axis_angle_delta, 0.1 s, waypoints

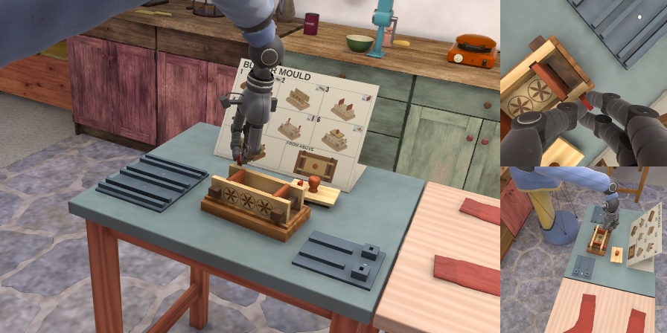R 652 -662 112, 4 14 -99, 81 57 11, 0, tips 0 -6 175, 15 11 178, -15 3 175. Base. Camera -415 -999 652, 85 26 -45, 32 -95 7

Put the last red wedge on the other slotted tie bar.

position: 0.0 0.0 -0.2; rotation: -0.27 -0.43 0.86 0.4; thumb: 0.0 2.0 -1.1; index: 0.0 -2.2 -1.1; middle: 0.0 -1.2 -0.6
base: 0.0 0.0 0.0
